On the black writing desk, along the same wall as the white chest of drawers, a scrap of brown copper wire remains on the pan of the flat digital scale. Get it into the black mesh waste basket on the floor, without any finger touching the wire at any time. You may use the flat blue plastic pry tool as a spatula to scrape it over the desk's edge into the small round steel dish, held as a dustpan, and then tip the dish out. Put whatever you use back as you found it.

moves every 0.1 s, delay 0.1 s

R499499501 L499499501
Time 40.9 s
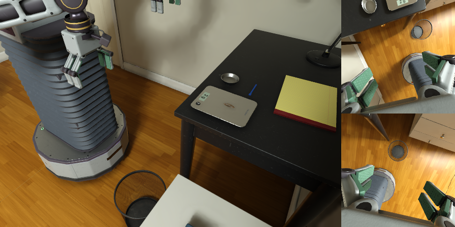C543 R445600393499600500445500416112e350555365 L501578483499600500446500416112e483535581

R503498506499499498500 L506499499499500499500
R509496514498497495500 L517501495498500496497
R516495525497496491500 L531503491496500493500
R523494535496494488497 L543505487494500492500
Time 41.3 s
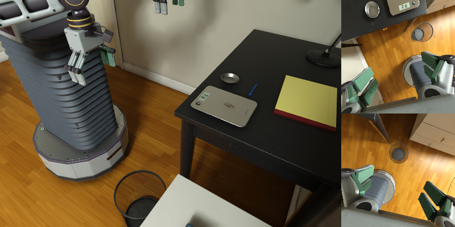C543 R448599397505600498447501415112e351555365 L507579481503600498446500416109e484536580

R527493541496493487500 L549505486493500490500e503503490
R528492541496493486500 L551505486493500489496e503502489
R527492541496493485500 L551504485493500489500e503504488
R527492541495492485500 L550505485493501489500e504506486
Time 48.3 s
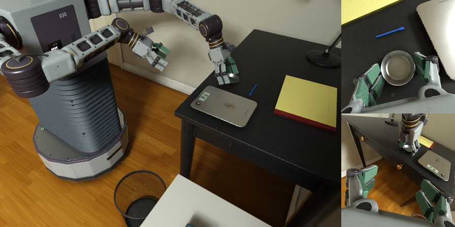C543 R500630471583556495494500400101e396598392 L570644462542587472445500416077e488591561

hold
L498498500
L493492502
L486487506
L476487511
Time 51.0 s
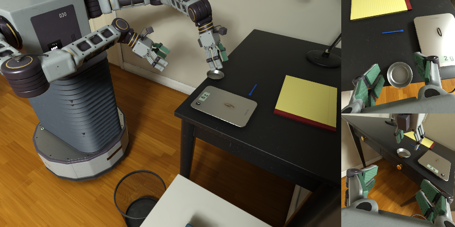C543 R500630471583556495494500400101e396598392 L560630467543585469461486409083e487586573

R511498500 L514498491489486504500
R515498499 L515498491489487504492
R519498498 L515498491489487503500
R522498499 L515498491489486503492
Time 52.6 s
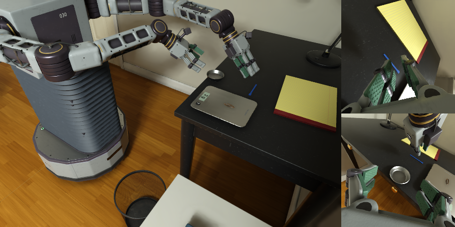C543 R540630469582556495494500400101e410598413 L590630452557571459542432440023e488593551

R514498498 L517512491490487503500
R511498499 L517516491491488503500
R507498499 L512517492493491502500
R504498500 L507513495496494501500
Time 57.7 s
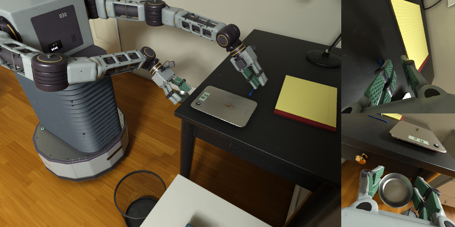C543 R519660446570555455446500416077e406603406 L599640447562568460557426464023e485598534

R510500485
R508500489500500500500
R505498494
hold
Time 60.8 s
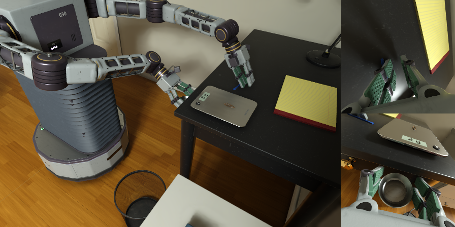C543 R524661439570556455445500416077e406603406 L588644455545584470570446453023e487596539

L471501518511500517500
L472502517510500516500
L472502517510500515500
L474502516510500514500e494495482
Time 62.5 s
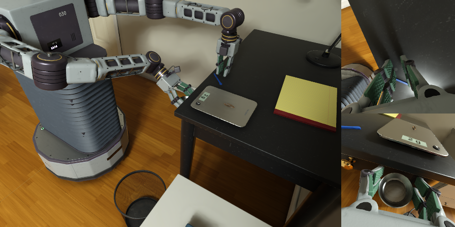C543 R524661439570556455445500416077e406602406 L568644477501600499583499445023e486592538

hold
L498499500
hold
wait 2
L495498501500495500500
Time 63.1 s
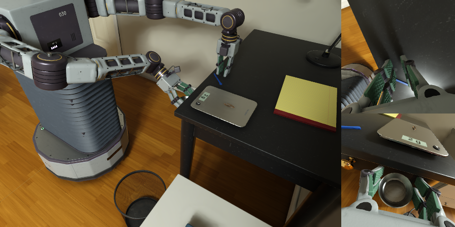C543 R524661439570556455445500416077e406602406 L568644476501600499583499445023e486592538

L493498501500489500500
L491498501500486500500
L490498500500484500500
L491498500500483500500
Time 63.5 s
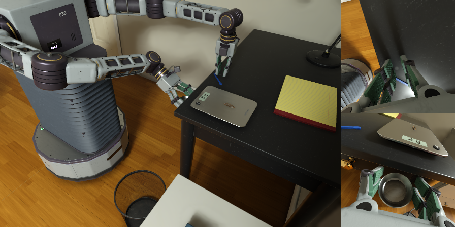C543 R524661439570556455445500416077e406602406 L566644477501600499590499457023e487592541

L491498500500483501500e499498501
L490498501500483501500
L490498500500483500500
L491498500500483500500
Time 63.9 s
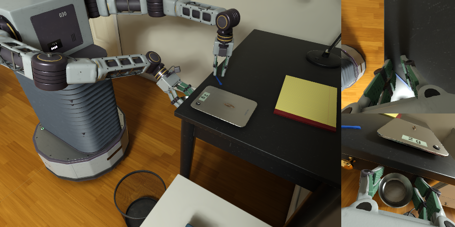C543 R524662439570556455445500416077e406603406 L562644477501600500598499482023e487591545

L491499501500483501500
L491499500500483501500
L491499500500484501500
L492499500500488500500
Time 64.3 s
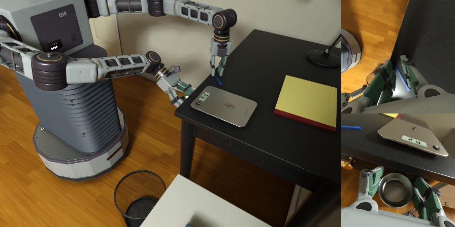C543 R524661439570556455445500416077e406603406 L559645477500600500600500509023e488592549

L495500500500492500500
L497500500500496500500
hold
L498498500
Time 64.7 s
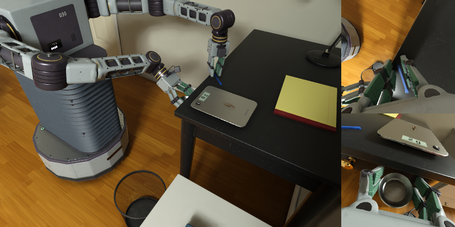C543 R524661439570556455445500416077e406603406 L557645477500600500598500522023e488593551

hold
hold
hold
L499498500
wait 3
L499499499
L499501499
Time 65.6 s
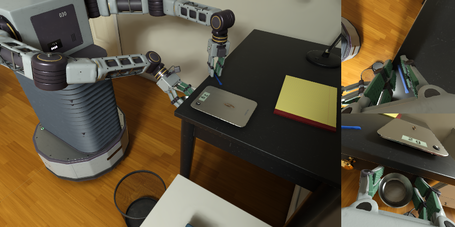C543 R524661439570556455445500416077e406603406 L557645477500600500598500522023e488593551

L499501499
L498501500
L498501500
L498502500
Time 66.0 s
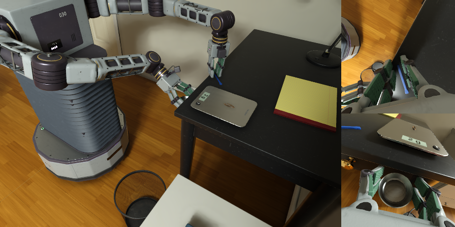C543 R524661439570556455445500416077e406603406 L557646476500600500598500522023e488593550

hold
L498502500500500501490
L498502500500500500490
L498502500500500500490
L498501500500500500494
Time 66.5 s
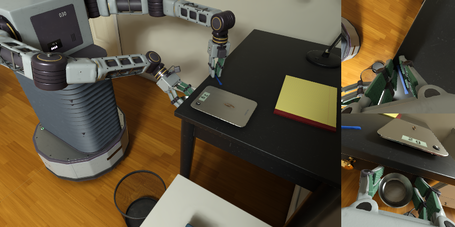C543 R524661439570556455445500416077e406603406 L558646476501600500598499522014e488593550

hold
L498501500
hold
hold
L498502500
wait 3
L499489498500502498500
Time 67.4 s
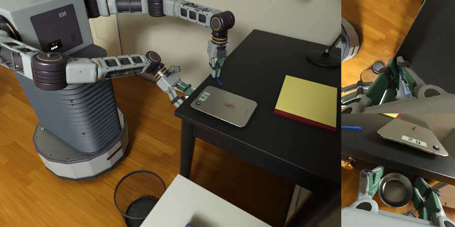C543 R524661439570556455445500416077e406603406 L557646476501600500598499522007e488593550

L500480496499506495500
L501473491499509492500
L502473486500512490500
L504480479499513489500
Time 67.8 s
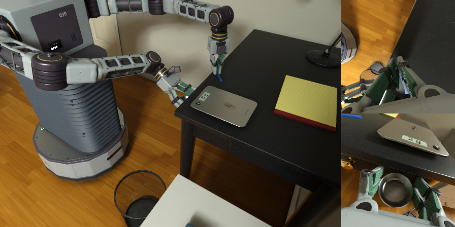C543 R524661439570556455445500416077e406603406 L558640474507600499599493514007e488591551

L506490474499513488500
L507496472500513488500
L506497472499513488500
L506497472499513488500e498500484
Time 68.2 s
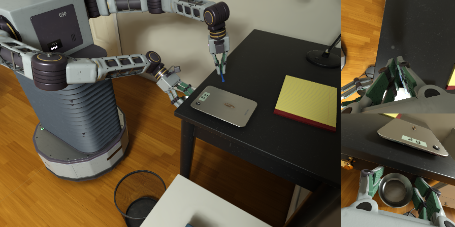C543 R524661439570556455445500416077e406603406 L561635463523597496597476494007e487588546

L507498471499513489500e496499482
L507497470499513489500
L506498471499513488500
L506498472498512488500
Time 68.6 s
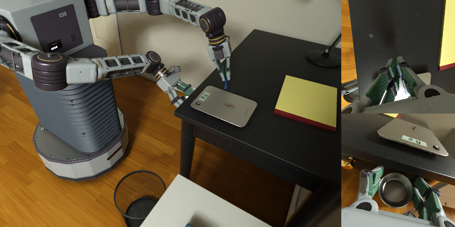C543 R524661439570556455445500416077e406603406 L565635450537592488589461475007e486588540

L507498471498513488500
L507498469499513488500
L506500467499512489500
L507502467499510491500
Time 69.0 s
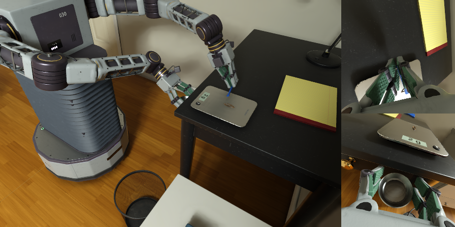C543 R524661439570556455445500416077e406603406 L569634437550584479574446460007e485590534

L508504467499507493500
L506505472
L503505480500501498500
L501502490
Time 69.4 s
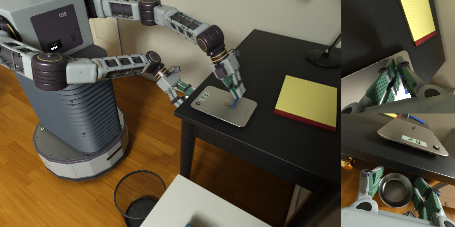C543 R524661439570556455445500416077e407603406 L573637423555579472564439453007e479593519

hold
hold
hold
hold
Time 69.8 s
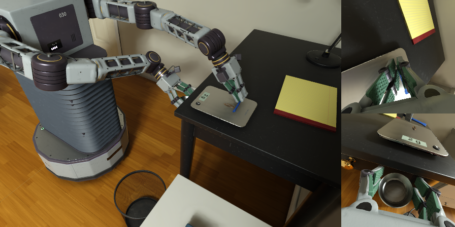C543 R524661439570556455445500416077e407603406 L574637420555579472563439452007e476594513

hold
L496499501
hold
L496498502
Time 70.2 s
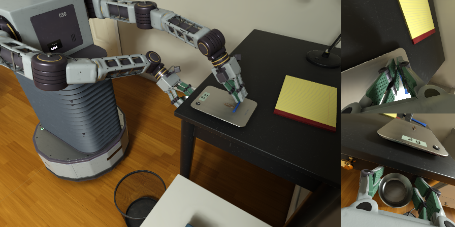C543 R524661439570556455445500416077e406603406 L573638420555578472563439452007e476594514

hold
hold
L498499501
L497501500
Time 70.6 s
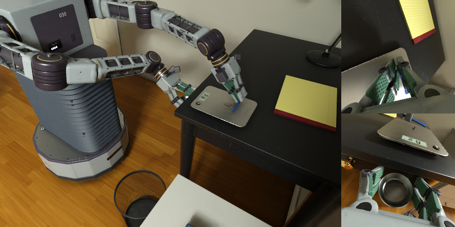C543 R524661439570556455445500416077e406603406 L573638420555578472563439452007e477594514

L496502499499500499500
L496502500
L497502501
L498502501
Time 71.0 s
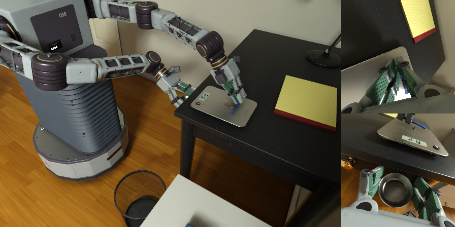C543 R524661439570556455445500416077e406603406 L573639420556578472563438453007e477595515

L498502501
L498502501
L498498501
hold
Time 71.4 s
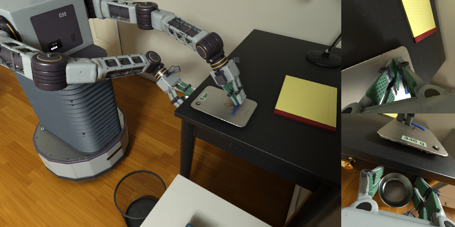C543 R524661439570556455445500416077e406603406 L573640420556578471563438453007e477595515

hold
hold
hold
hold
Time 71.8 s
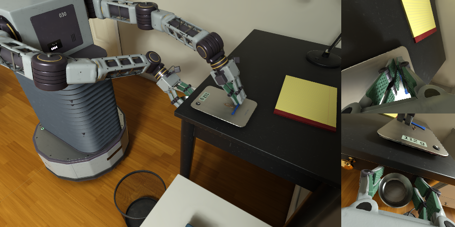C543 R524661439570556455445500416077e407603406 L573640420556578471563438453007e477595515

L494498508
L489497514
L486497520
L484497522
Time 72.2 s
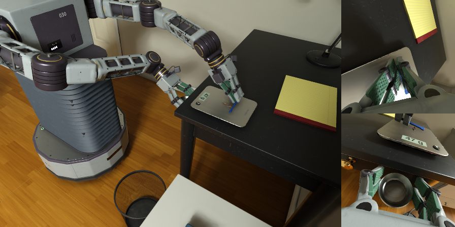C543 R524661439570556455445500416077e406603406 L570640423556578472563438453007e481595522

L483498524
L481498526
L479498525e507496534
L477498523
